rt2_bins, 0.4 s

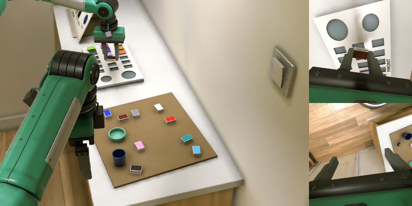R 438 -244 328, 0 0 -100, 0 100 0, 110. L 511 530 79, 1 -1 -100, -98 21 -1, 33. Camera 505 -909 974, 9 78 -62, 99 -13 -1

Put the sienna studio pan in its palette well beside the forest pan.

0 128 128 128 128 128 128 0 86 188 120 128 129 193 197
